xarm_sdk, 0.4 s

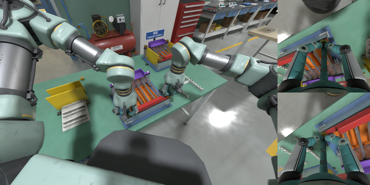R 493 -77 917, 1 0 -100, 36 93 0, 7, tips 0 -11 146, 9 6 146, -11 5 147. L 333 115 915, 0 0 -100, -70 72 0, 7, tips 0 11 145, 10 -6 145, -11 -5 145. Base. Camera 101 16 1334, 65 13 -75, 19 -98 0
right.set_servo_cartesian([492.8, -76.8, 916.5, 179.9, 0.3, 159.0])
right.set_gripper_position(40)
right.move_thumb(0.0, -11.0, 146.4)
right.move_index(9.0, 6.5, 146.5)
right.move_middle(-10.9, 5.0, 146.5)
left.set_servo_cartesian([333.1, 114.9, 915.1, -179.9, 0.0, -135.7])
left.set_gripper_position(41)
left.move_thumb(0.0, 10.8, 145.0)
left.move_index(10.1, -6.1, 145.1)
left.move_middle(-10.7, -4.6, 145.2)
base.move(0.0, 0.0, 0.0)

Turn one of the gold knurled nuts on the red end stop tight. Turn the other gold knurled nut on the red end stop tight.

right.set_servo_cartesian([492.2, -76.2, 922.3, 180.2, -0.1, 214.1])
right.set_gripper_position(51)
right.move_thumb(0.0, -12.2, 147.2)
right.move_index(10.9, 6.5, 147.4)
right.move_middle(-10.4, 5.7, 147.2)
left.set_servo_cartesian([333.1, 114.5, 921.1, -180.3, -0.2, -80.6])
left.set_gripper_position(97)
left.move_thumb(0.0, 15.6, 146.1)
left.move_index(13.7, -7.7, 146.2)
left.move_middle(-13.2, -7.8, 146.2)
base.move(-0.2, 0.0, 0.0)
